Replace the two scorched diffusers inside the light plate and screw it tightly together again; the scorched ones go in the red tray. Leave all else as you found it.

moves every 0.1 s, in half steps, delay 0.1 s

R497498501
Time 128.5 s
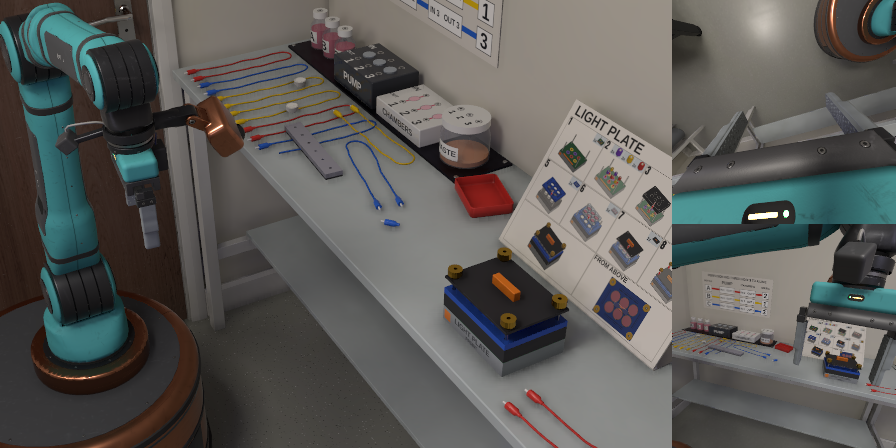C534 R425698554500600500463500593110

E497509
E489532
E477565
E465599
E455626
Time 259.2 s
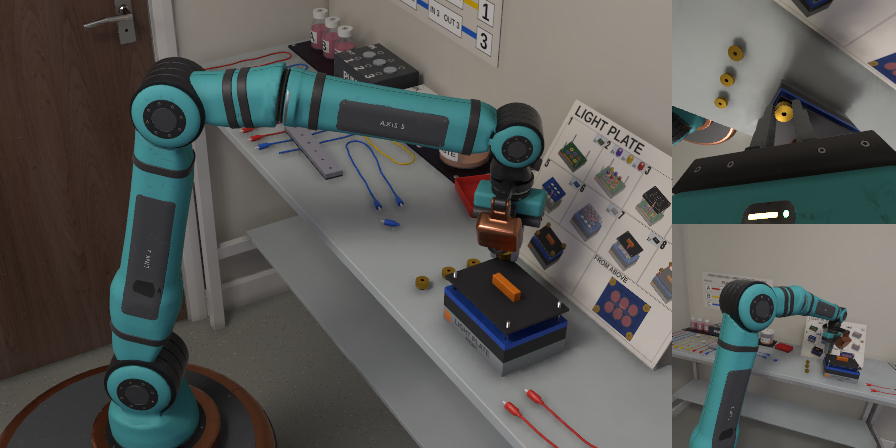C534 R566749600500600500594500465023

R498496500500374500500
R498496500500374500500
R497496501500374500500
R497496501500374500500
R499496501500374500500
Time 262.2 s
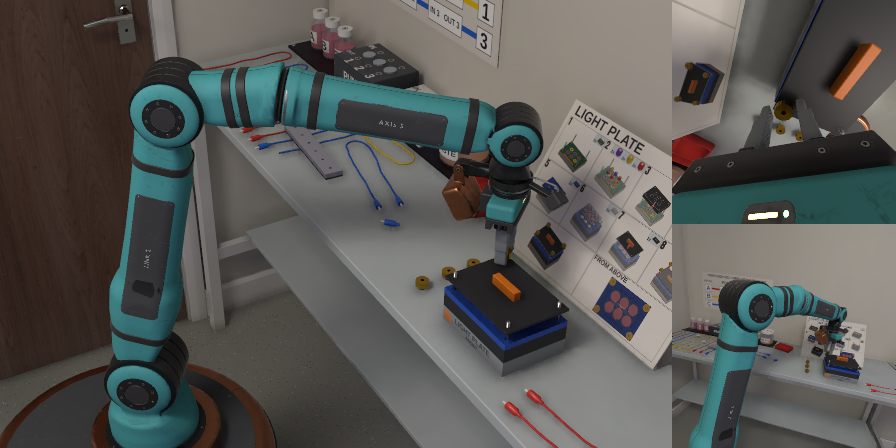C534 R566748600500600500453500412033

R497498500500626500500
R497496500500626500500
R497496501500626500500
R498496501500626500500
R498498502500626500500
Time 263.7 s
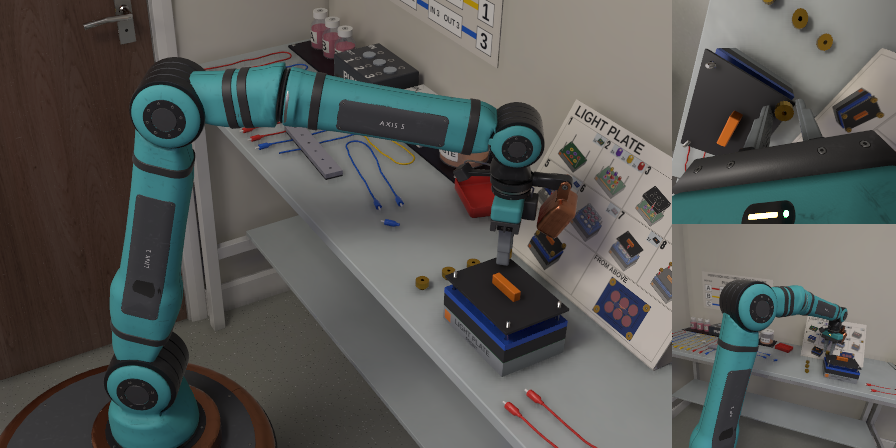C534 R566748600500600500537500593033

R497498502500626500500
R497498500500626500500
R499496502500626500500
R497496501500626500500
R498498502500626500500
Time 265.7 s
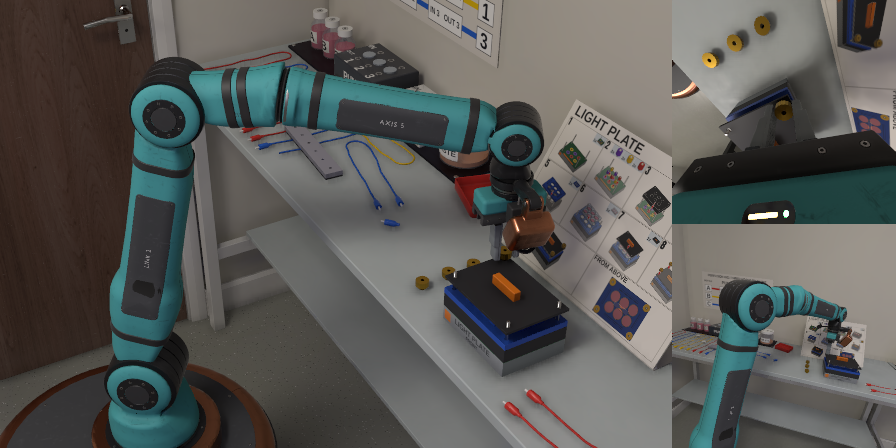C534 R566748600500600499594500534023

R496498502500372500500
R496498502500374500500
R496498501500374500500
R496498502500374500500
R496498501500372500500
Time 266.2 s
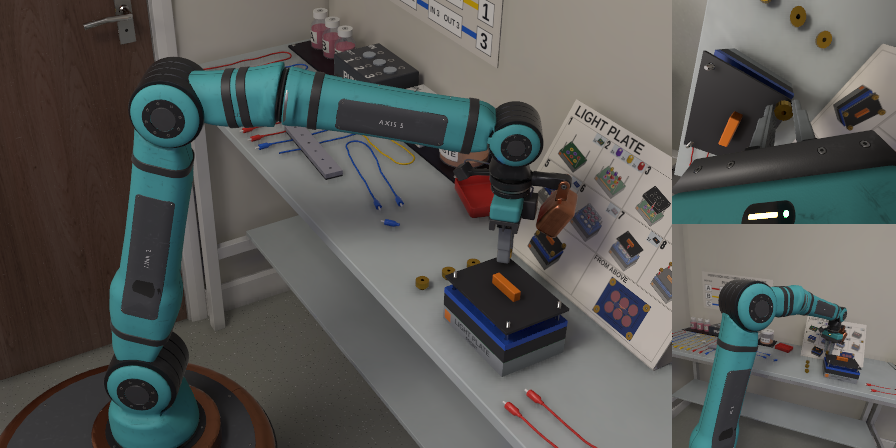C534 R566748600501600500520500598023

R496498500500372500500
R496498501500372500500
R496498500500374500500
R496498499500374500500
R496498501500374500500
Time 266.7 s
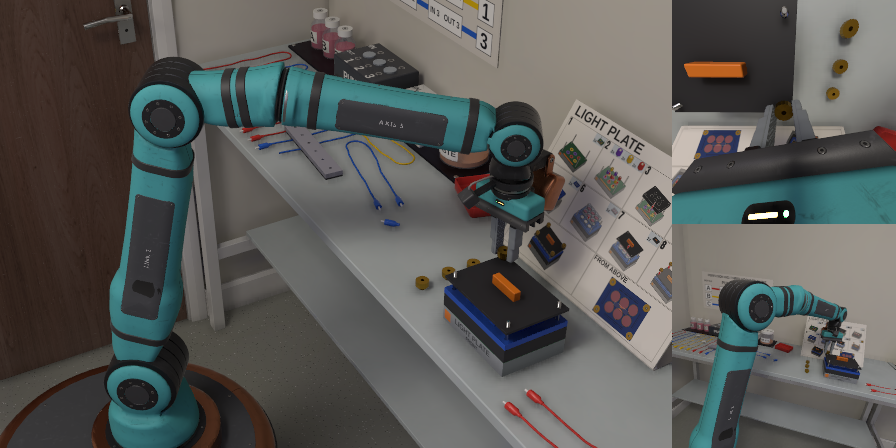C534 R566748600501600500427500568023

R496498500500374500500
R496498499500372500500
R496498501500372500500
R496500500500372500500
R496500499500374500500
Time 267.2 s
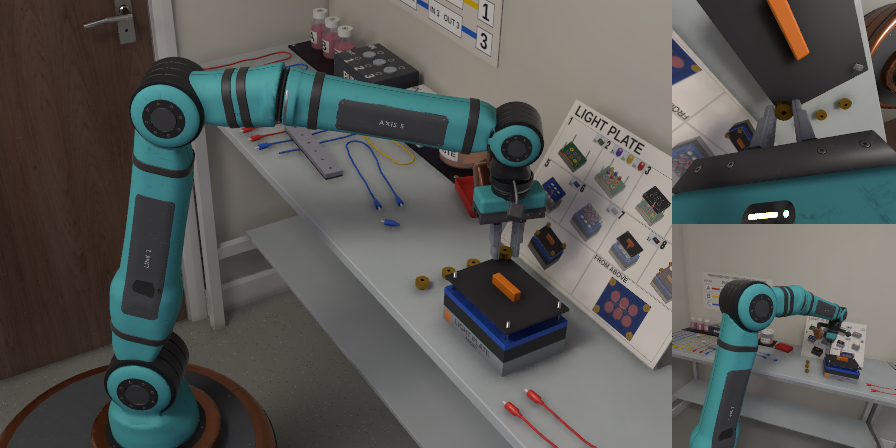C534 R566748600500600501401500483023

R497500501500374500500
R497500500500376500500
R497500500500410500500
R497500499500454500500
hold
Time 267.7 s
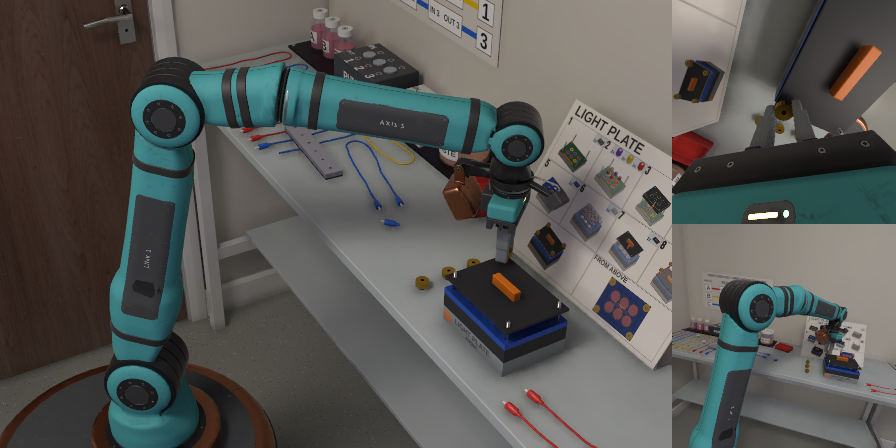C534 R566748600500600500466500406023

hold
hold
R498500501500514500510
R498500501500532500500
R498498501500568500500
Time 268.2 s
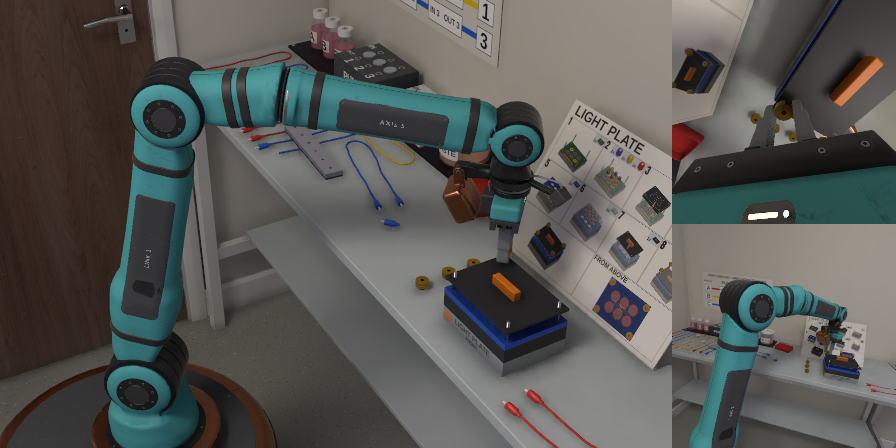C534 R566748600499600500470500405033

R496496501500600500500
R496496502500620500500
R497496502500626500500
R499496502498626499500
R497498501498626499500
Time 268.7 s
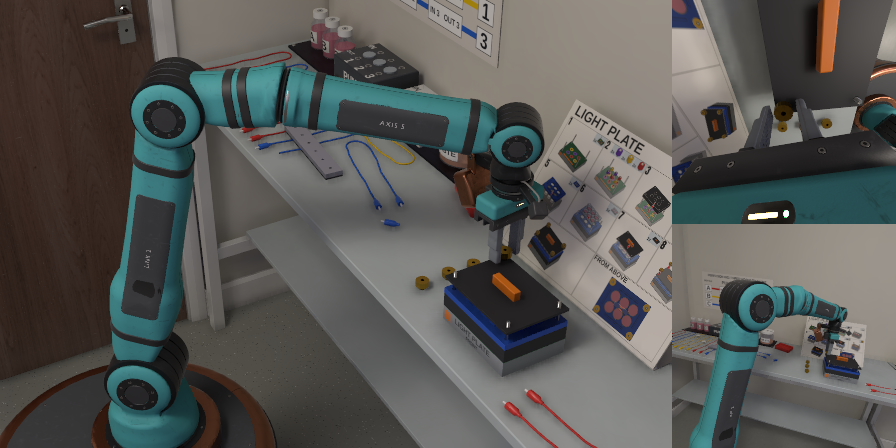C534 R566748600499600501412500452033

R497498501501626498500
R498498500500626498500
R498496500500626500500
R498496501500626500500
R497498502500626500500
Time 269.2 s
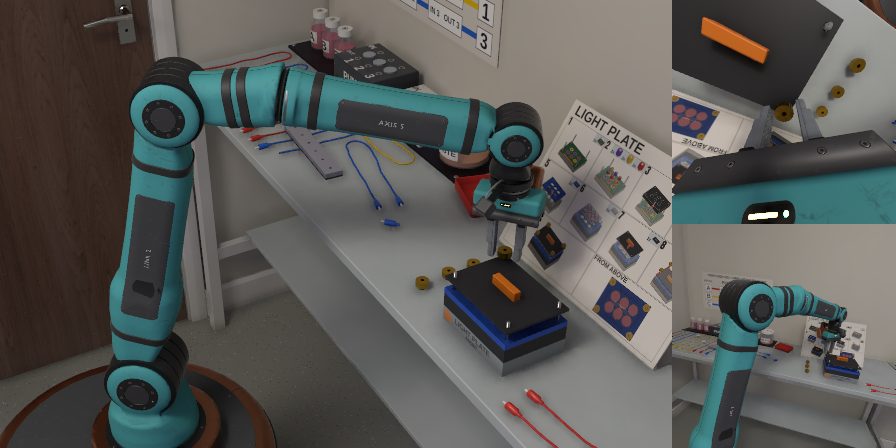C534 R566748600500600500413500549033

R496498501499624498500
R497498500498624499500
R497496501498626499500
R498496501500626500500
R498496502500626500500
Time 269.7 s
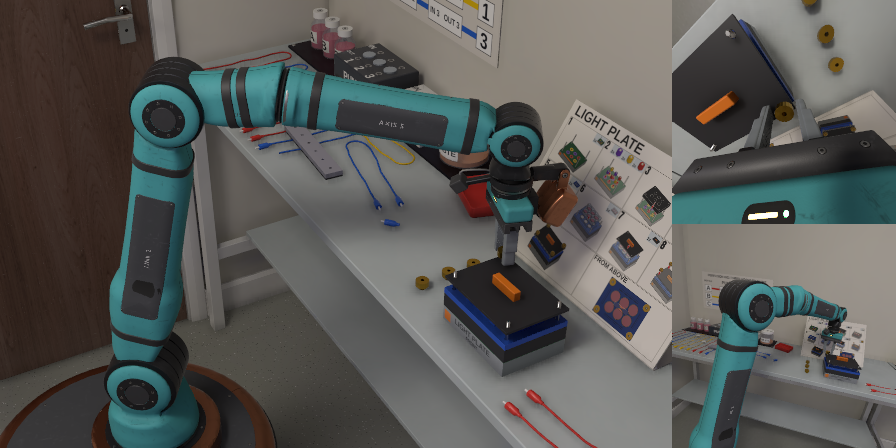C534 R566749600500600500496500600033

R498498500500626498500
R498498501499626498500
R497496502500626500500
R497496503500626500500
R497498501500626500500
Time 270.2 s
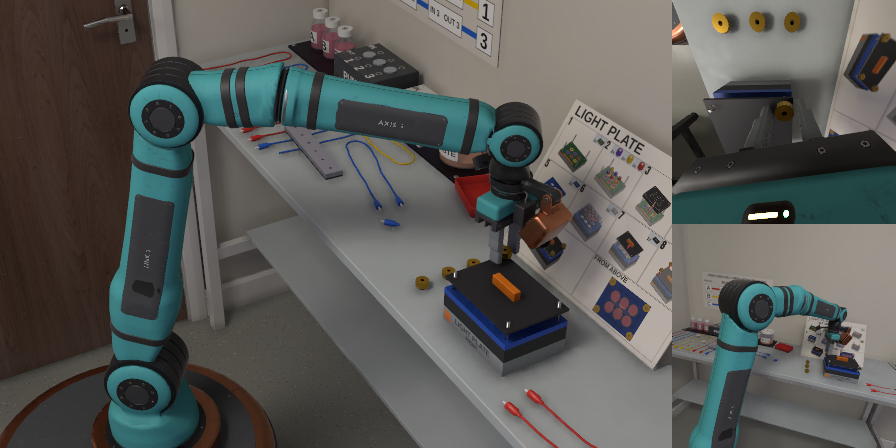C534 R566748600500600500583500556033

R497498501500624500500
R498498500500624502500
R498498502500622502500
R498498500500590500500
R496496502500546500500
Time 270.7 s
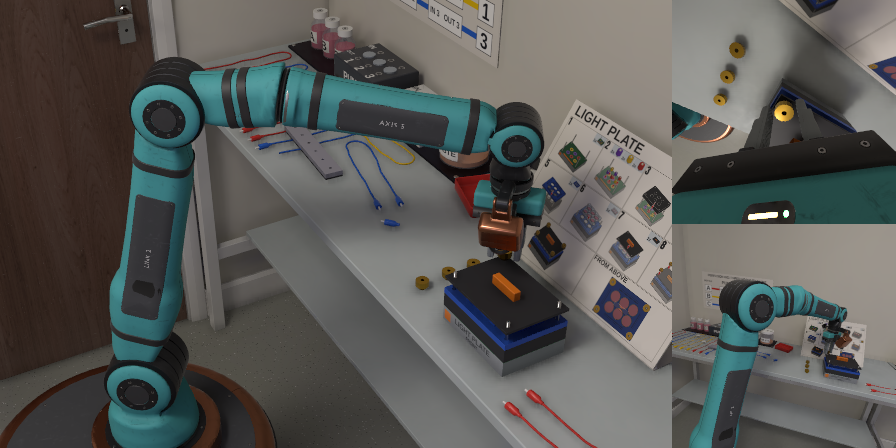C534 R566749600499600500592501460033

hold
hold
hold
R498496501499486498467
R498496501499468498500
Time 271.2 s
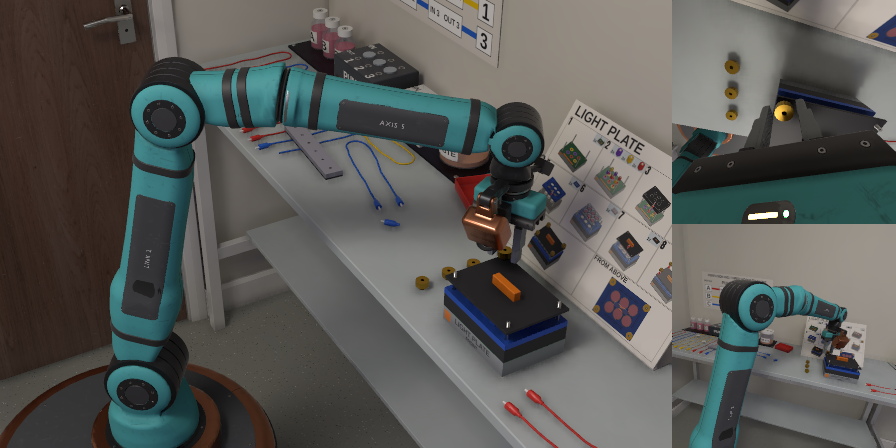C534 R566749600499600500582501442033

R498496501499432498500
R498496501500400500500
R498496501500380500500
R496496501500376498500
R496496502500374498500
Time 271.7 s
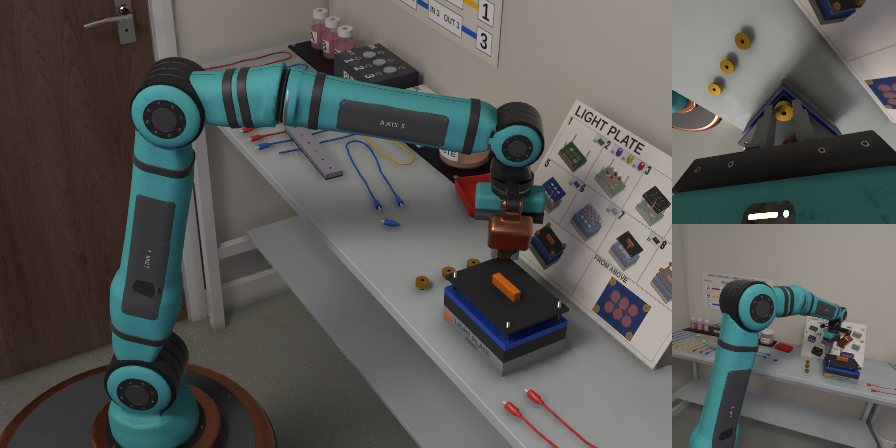C534 R566748600500600500600500496024

R498496502500374500500
R497496501500374500500
R496496502500374500500
R496496501501374499500
R496496501502374499500
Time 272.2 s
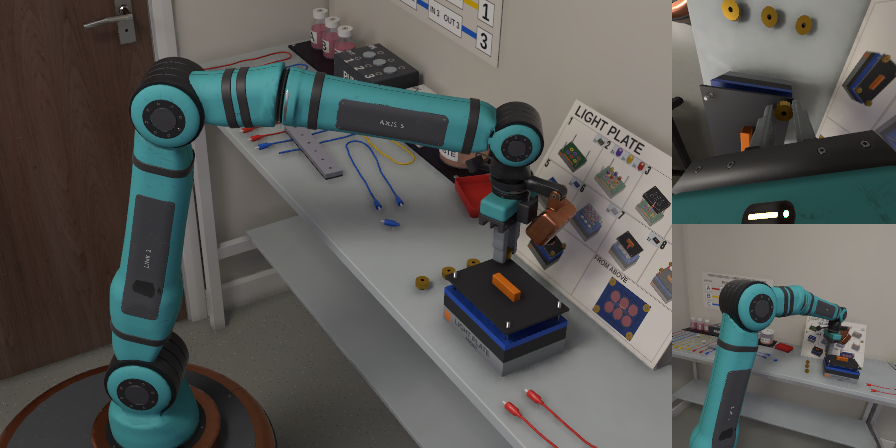C534 R566748600500600500556500583024

R496496502500374500500
R496496501500374500500
R496496502500374500500
R496496501500376500500
R496496500500376500500
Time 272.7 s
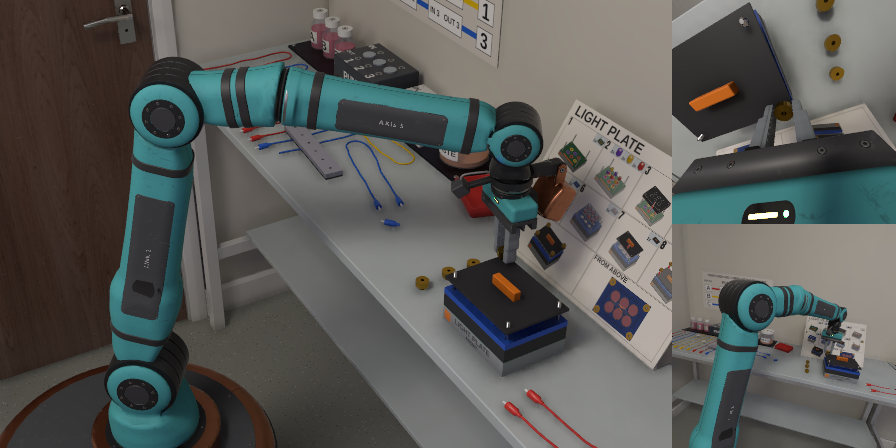C534 R566748600501600500459500591024

R496496499500374500500
R497496500500374500500
R496496500500374500500
R496496499500374500500
R496496501500374500500
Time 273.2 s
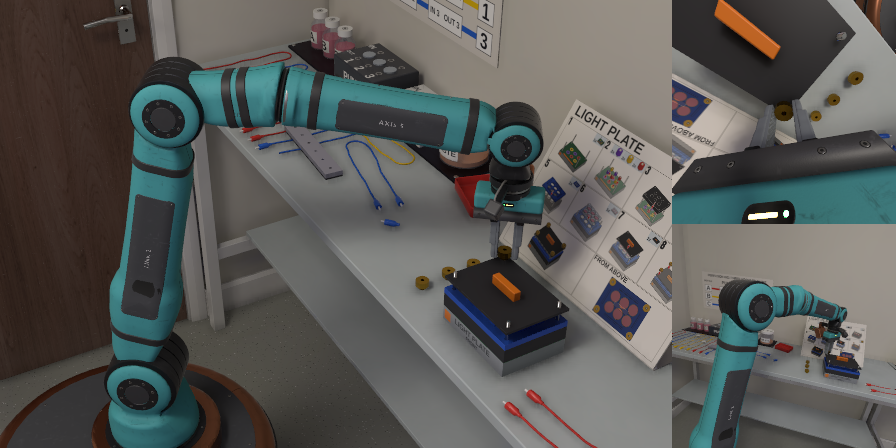C534 R566748600500600501401500513024

R496496500500374500500
R498496499498376501500
R498498499497376501500
R497498500499378502500
R497494500500410500500
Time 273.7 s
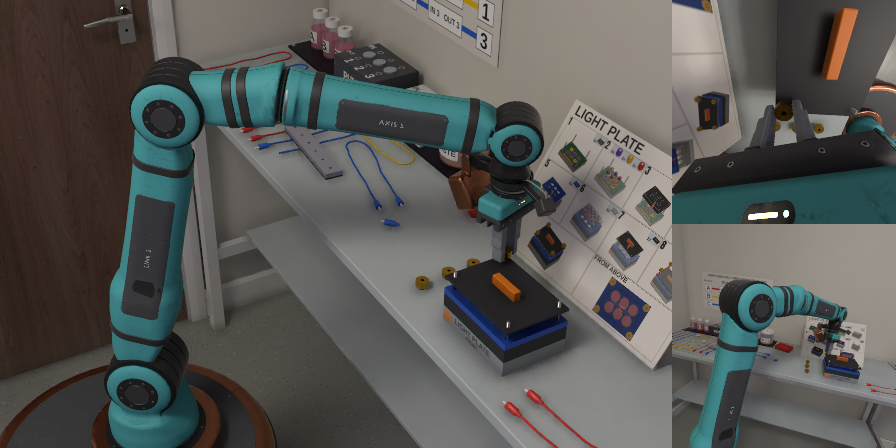C534 R566748600500600500436500423024

R498490501500454500500
R498490501
R498492501
hold
hold
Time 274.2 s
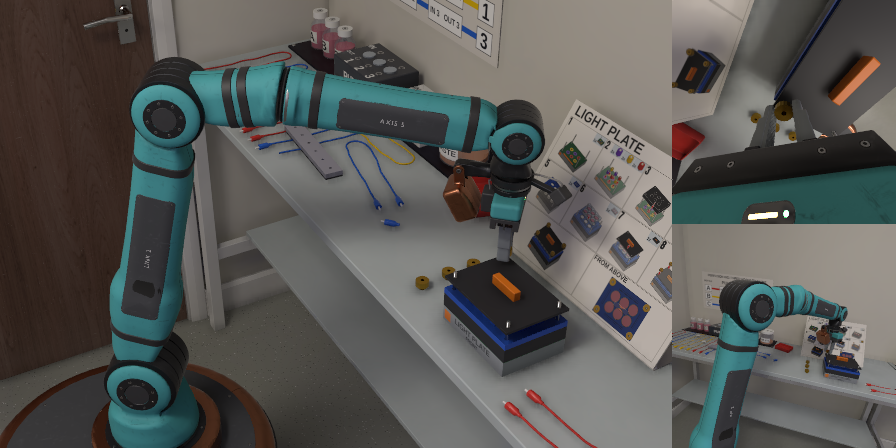C534 R566747600499600500471500404024

hold
R496474501
R497454503
R499444517499498498500
R501458537500496500500
R506492569500492500500
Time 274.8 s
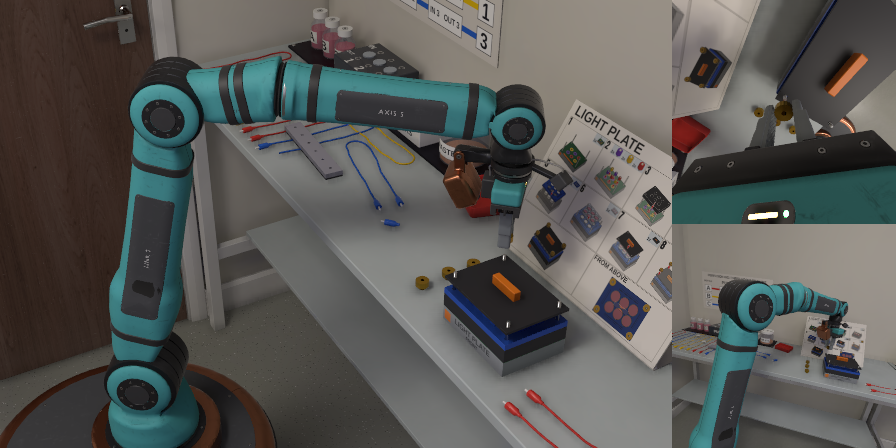C534 R566740602500600500472500404024

R508528593500490500500
R508558604500490500500
R507572601500490500500
R505586587502492500500
R504596573502494500500
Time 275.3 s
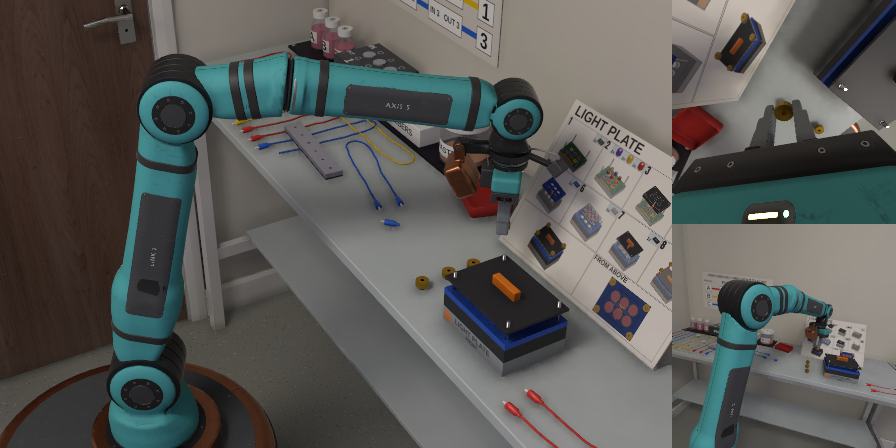C534 R568750623499600499479499402024

R500598549
R500590529
R498570513500502500500
R499548504
R498524500
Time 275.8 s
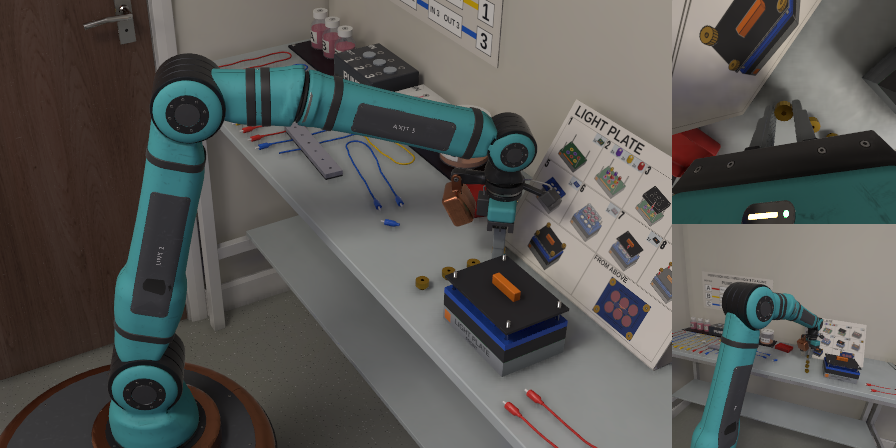C534 R569771631499600500480500402024

hold
hold
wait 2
R496498501500500500512
hold
hold
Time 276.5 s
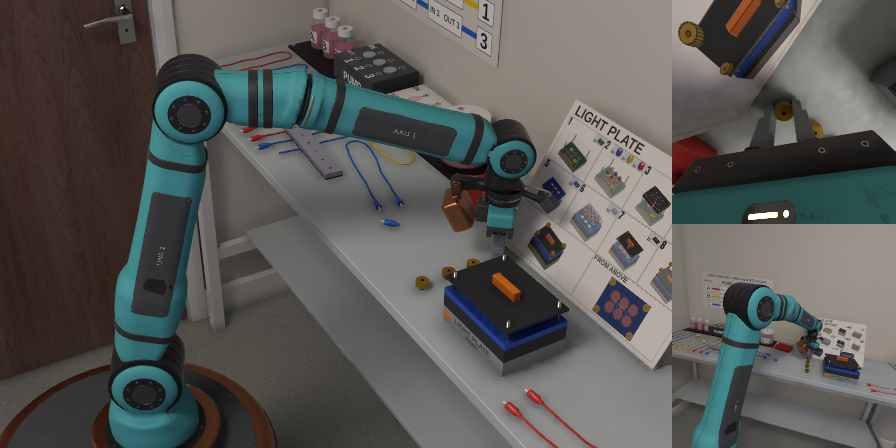C534 R569773631499600500480500402024

hold
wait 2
R498474500500500498500
R498446498500502498500
R498412492500512498500
R496394480500522500500
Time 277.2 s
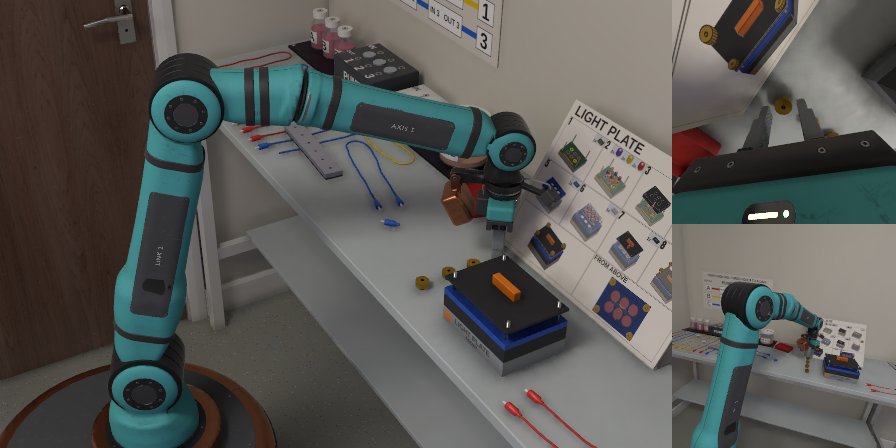C534 R569767631500600500479500402036

R493388454500536500500
R490390426500544500500
R488408396500552500500
R486430377500554500500
R485454365500558500500
